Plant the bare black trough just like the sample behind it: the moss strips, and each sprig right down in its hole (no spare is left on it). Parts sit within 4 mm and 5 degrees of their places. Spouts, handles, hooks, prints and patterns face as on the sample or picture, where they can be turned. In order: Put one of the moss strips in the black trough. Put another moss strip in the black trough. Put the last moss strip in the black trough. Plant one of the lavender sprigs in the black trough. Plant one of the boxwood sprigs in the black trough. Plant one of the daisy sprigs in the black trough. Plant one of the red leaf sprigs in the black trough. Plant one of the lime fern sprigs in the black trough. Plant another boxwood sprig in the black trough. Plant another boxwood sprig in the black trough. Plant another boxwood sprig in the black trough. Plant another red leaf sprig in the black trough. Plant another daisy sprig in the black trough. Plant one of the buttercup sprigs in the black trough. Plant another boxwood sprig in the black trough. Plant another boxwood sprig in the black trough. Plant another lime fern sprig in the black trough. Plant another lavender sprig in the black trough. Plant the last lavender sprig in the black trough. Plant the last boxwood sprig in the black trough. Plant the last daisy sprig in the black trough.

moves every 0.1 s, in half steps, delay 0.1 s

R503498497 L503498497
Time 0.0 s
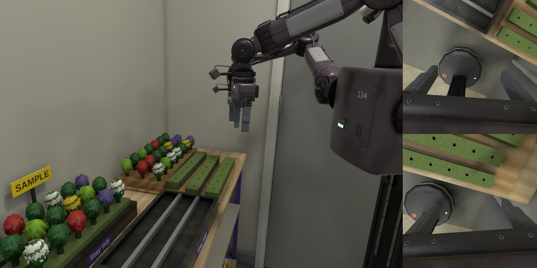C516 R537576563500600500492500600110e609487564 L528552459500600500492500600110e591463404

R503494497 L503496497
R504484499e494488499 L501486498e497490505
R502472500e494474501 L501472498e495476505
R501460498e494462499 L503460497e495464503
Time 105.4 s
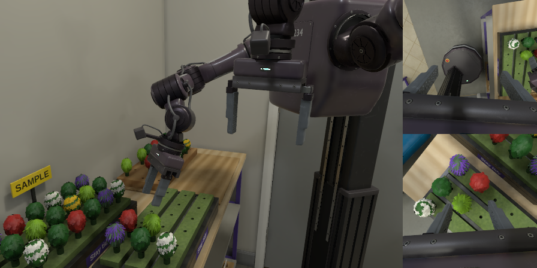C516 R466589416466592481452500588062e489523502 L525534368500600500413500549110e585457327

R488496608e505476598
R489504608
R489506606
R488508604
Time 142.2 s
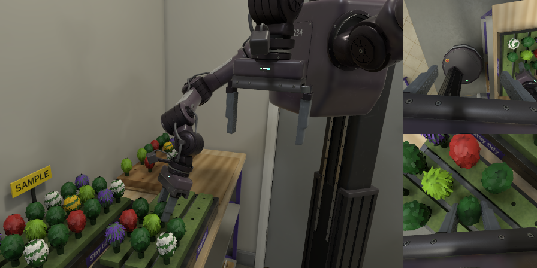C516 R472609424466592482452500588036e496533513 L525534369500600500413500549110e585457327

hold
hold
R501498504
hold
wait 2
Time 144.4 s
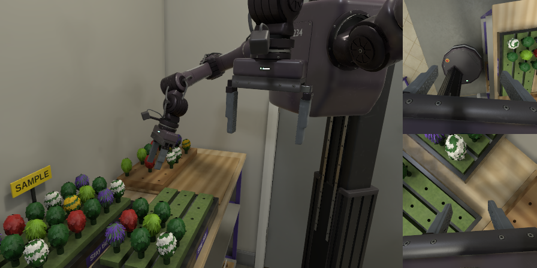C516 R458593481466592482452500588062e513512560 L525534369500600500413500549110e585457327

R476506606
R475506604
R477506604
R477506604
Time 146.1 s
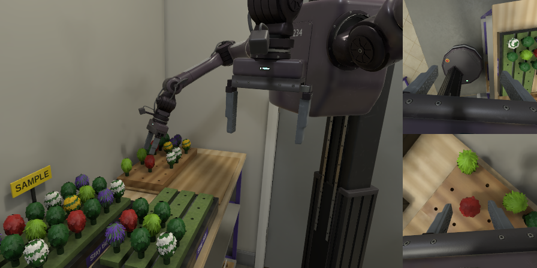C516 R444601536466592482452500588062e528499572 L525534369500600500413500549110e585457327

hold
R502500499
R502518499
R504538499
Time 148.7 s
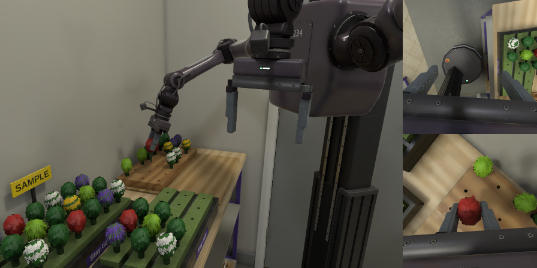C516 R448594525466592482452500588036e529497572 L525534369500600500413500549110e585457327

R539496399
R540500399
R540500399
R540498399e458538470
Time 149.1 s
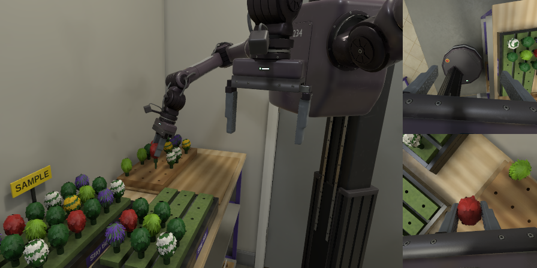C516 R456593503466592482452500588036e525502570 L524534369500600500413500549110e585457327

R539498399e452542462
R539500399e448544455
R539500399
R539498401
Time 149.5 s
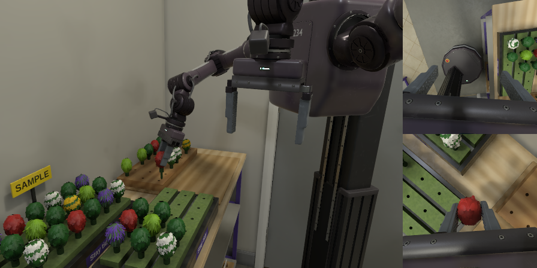C516 R465593480466592482452500588036e515511562 L525534369500600500413500549110e585457327

R539500401
R541500401
R539500401
R539500401e456536399
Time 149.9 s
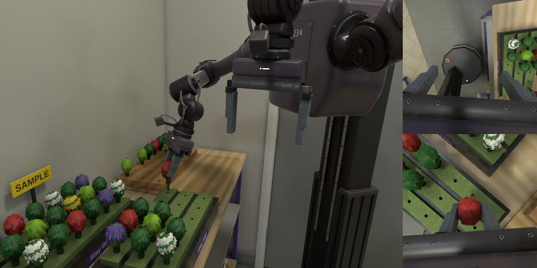C516 R473593458466592482452500588036e504522545 L525534369500600500413500549110e585457327

R540498399e453518391
R539498401e451494386
R540502403e452476383
R537506408e467478389
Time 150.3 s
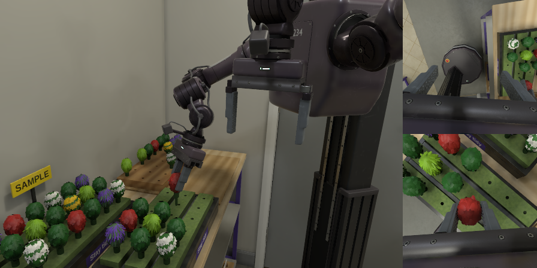C516 R481593436466592482452500588036e493526522 L525534369500600500413500549110e585457327

R528514431e488496419
R520520455
R512514479
R505502496
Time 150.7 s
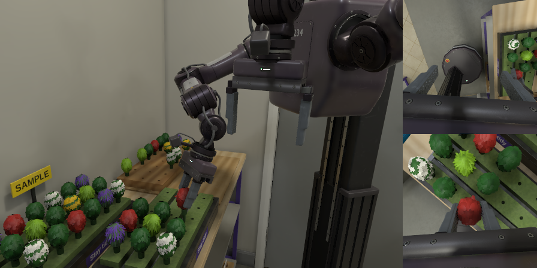C516 R487597419466592482452499588036e490525503 L525534368500600500413500549110e585457327

hold
hold
hold
hold
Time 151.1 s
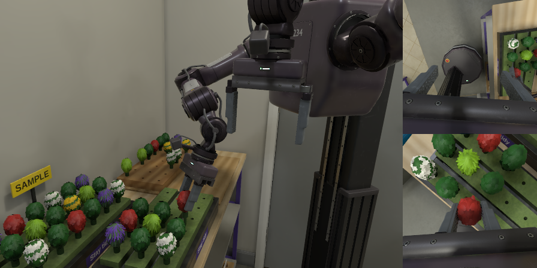C516 R488597419466592482452500588036e490525502 L525534369500600500413500549110e585457327

R501498504
hold
hold
hold
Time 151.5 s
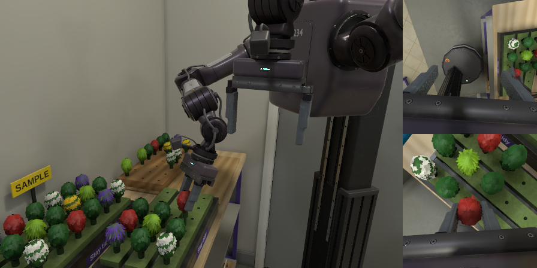C516 R488597419466592482452500588036e490525502 L525534368500600500413500549110e585457327

hold
R499510504
R499520504
R501524504
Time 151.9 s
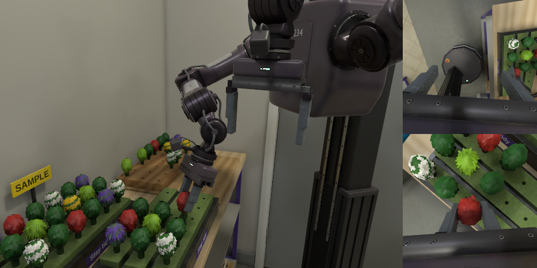C516 R487598419466592482452500588036e490525503 L525534368500600500413500549110e585457327

R501524504
R501524504
R501522502
R501524502
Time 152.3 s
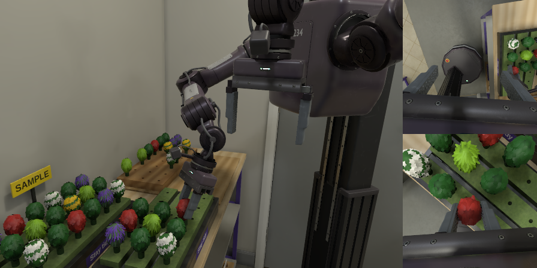C516 R487604419466592482452500588036e491527504 L525534368500600500413500549110e585457327

R501526502
R501524504
R503520503
hold
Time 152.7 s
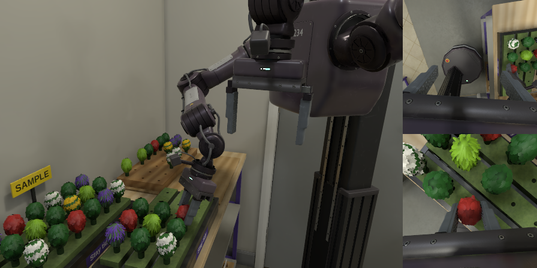C516 R487609419466592482452500588036e492529504 L525534368500600500413500549110e585457327

R501508504500500500500
hold
hold
R501500502500500500500
hold
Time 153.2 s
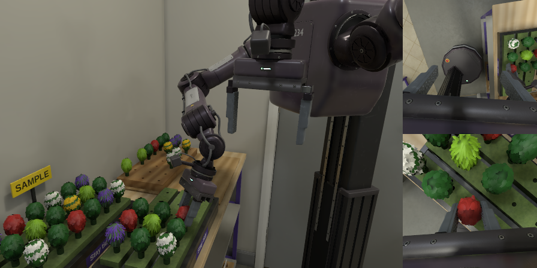C516 R487609419466592481452500588036e492529505 L525534369500600500413500549110e585457327

hold
hold
R501498502
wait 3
R503498501500500500526
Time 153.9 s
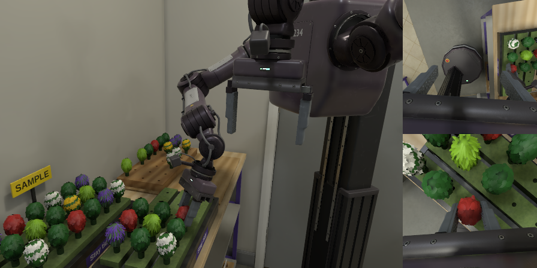C516 R487609419466592481452500588036e492529505 L525534368500600500413500549110e585457327

hold
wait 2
R501498504
hold
hold
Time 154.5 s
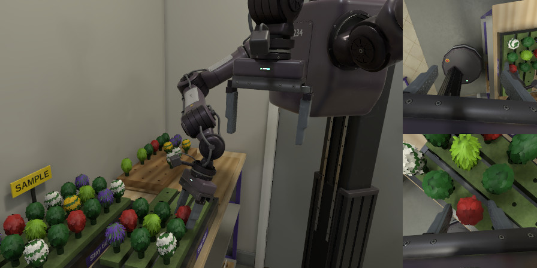C516 R487609419466592481452500588062e492529505 L525534368500600500413500549110e585457327

R503486501
R503466501
R502442506
R500422513e483470495
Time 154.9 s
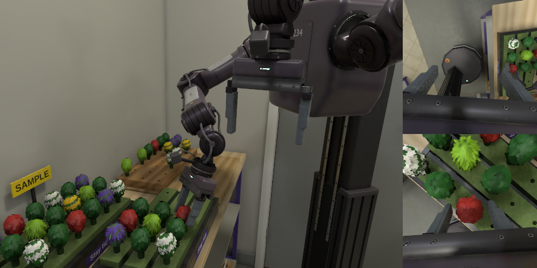C516 R487607419466592481452500588062e492528504 L525534368500600500413500549110e585457327

R495424534e471440513
R490442561e468420541
R489466576e478424559
R490484574e494452566
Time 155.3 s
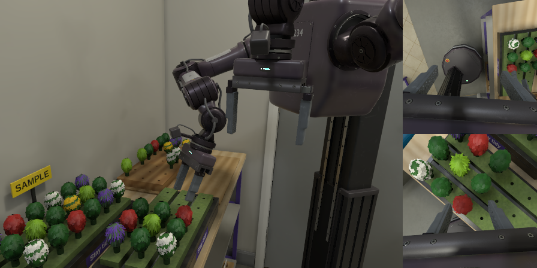C516 R486590426466592481452500588062e487517509 L525534368500600500413500549110e585457327

R494496549
R499500522
hold
hold
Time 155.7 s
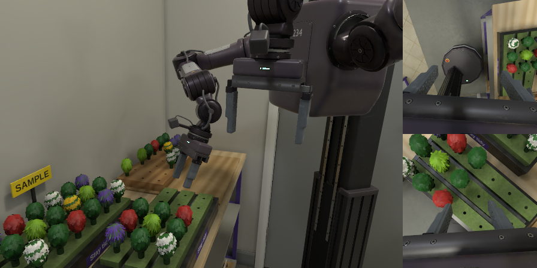C516 R484589437466592481452500588062e486511519 L525534369500600500413500549110e585457327

hold
hold
B499499500
B493491500
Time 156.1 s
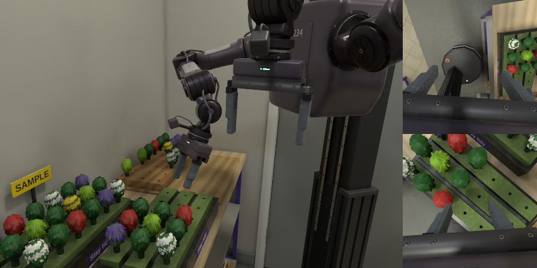C516 R484589436466592481452500588062e486511519 L525534368500600500413500549110e585457327

B485479500
R505496507500500500500 B477468500
B474464500
R504496511 B476468499
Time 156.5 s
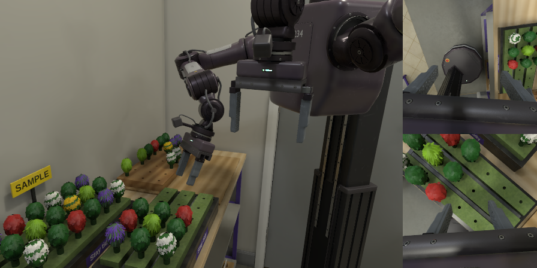C516 R488589444466592482452499588062e490511528 L528534376500600501412500548110e589457336

B484479499
hold
hold
hold
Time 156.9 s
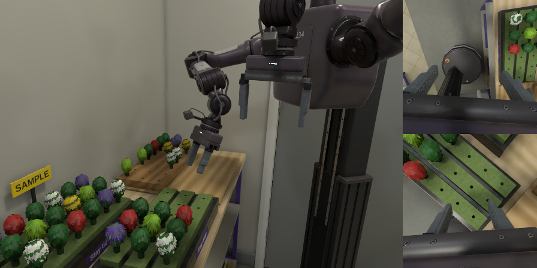C516 R493588460466592481453501588062e494511539 L533533392500600499413500549110e593457348

hold
hold
hold
hold
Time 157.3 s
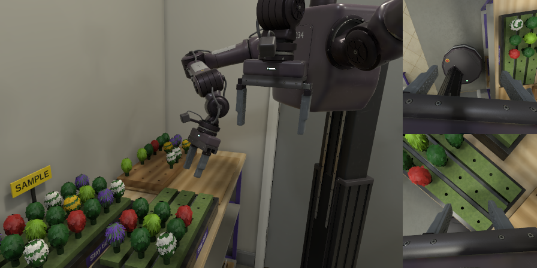C516 R492589455466592482452499588062e494511538 L532535387500600501413500549110e593457346

hold
hold
hold
R496500529
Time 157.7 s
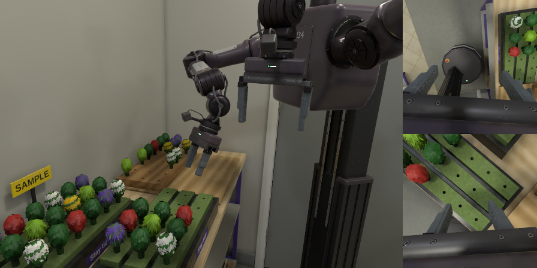C516 R492589457466592482452500588062e494511539 L532534389500600500413500549110e593457347

R486502562
R478506586
R474508600
R473510603e555476608
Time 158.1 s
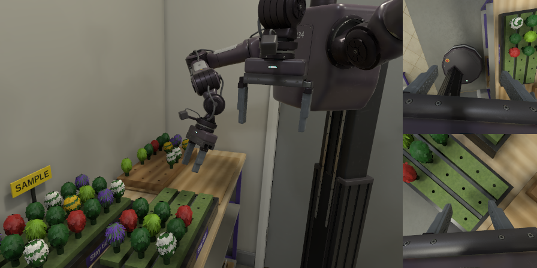C516 R489589467466592482453500588062e498509552 L533534389500600500413500549110e593457347

R472510601e563472599
R472508599e570472594
R472508601e574472582
R472508601
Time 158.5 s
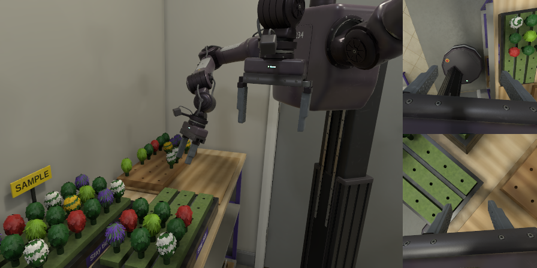C516 R483592490466592482453500588062e512504575 L532534389500600500413500549110e593457347

R472510601
R472510601
R470508602
R472508601
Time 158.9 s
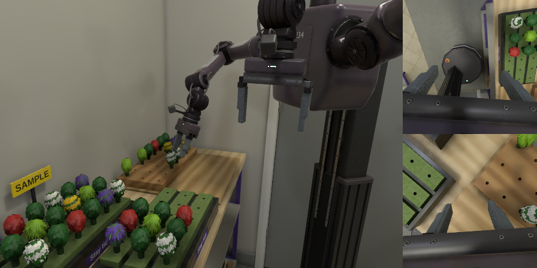C516 R476594512466592482453500588062e528498588 L532534389500600500413500549110e593457347

R472510601
R474512599
R474516594
R481520571501498502500
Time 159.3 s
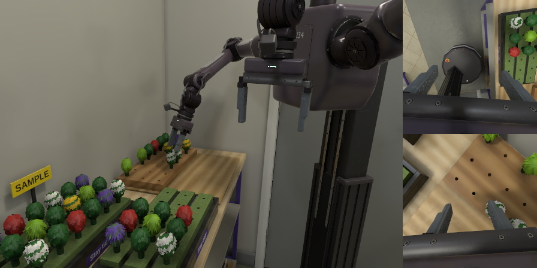C516 R470596532466592482452500588062e540494593 L532534389500600500413500549110e593457347

R489524546
R495516523
hold
hold
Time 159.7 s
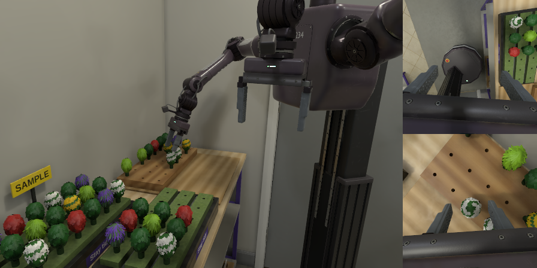C516 R466601547466592481452500587062e541494594 L532534389500600500413500549110e593457347

hold
hold
hold
R502520499
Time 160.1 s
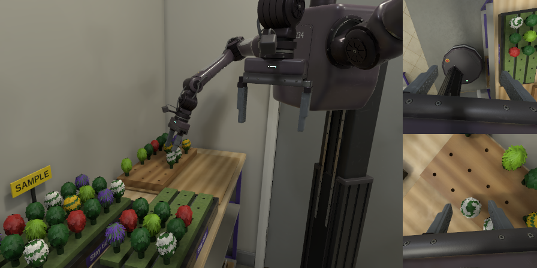C516 R466601546466592482452499588062e541494594 L532534389500600500413500549110e593457347

R502540499
R502550499
R502552499
R502544499
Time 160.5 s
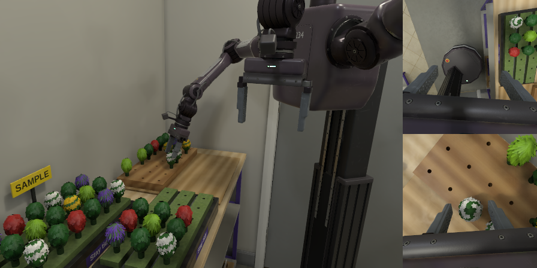C516 R466609546466592482452500588062e538496593 L532534389500600500413500549110e593457347

R502532499
R504518499
hold
hold
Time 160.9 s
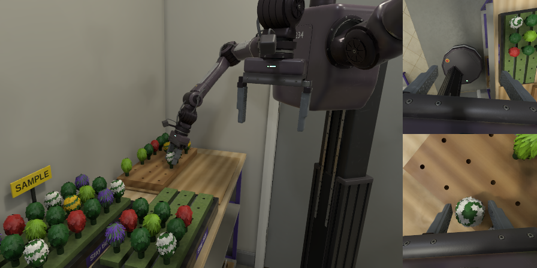C516 R466617546466592482452500588062e534499591 L532534389500600500413500549110e593457347

hold
hold
R502498499500500500472
hold
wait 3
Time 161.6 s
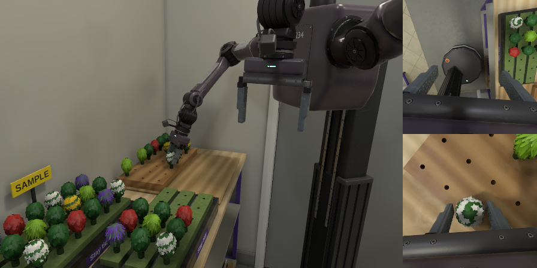C516 R466617546466592482452500588050e534499591 L532534389500600500413500549110e593457347

hold
R502492499
R502468499500500500491
R501438497
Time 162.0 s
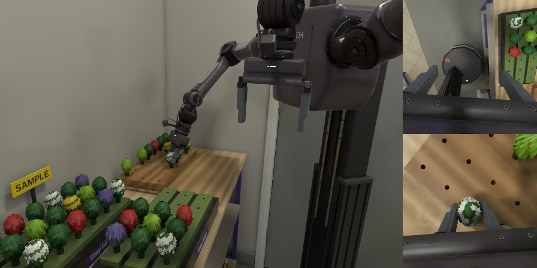C516 R466615546466592482452500588037e534499591 L532534389500600500413500549110e593457347

R501416491500502500496
R502408476
R499426443500500500500
R496454410
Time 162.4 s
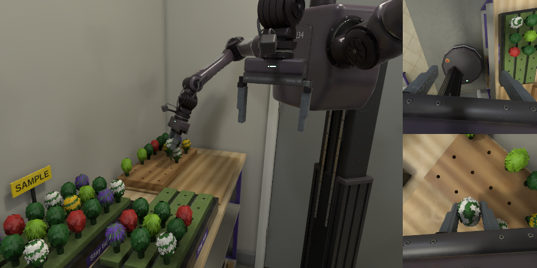C516 R466598543465592482453500588035e541494594 L533534389500600500413500549110e593457347

R494476394e438516475
R495490389
R495494389
R500500392
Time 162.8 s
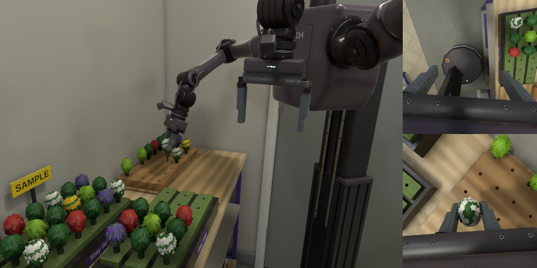C516 R464593519466592482452500588036e530496589 L532534389500600500413500549110e593457347

R498500393
R497500391
R495498391
R496500393e431520414
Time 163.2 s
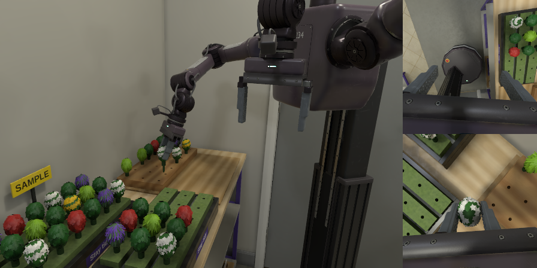C516 R463593495466592482452500588036e514502577 L532534389500600500413500549110e593457347

R496500393e437516412
R495498391e445520405
R497498391e452518400
R498498393e461516397
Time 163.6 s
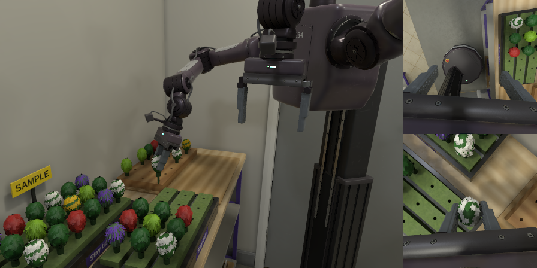C516 R462594471466592482452500588036e500507557 L532534389500600500413500549110e593457347

R497500395e471518396
R497506401e480516397
R498514422e489514421
R499520449498502501500e497514444
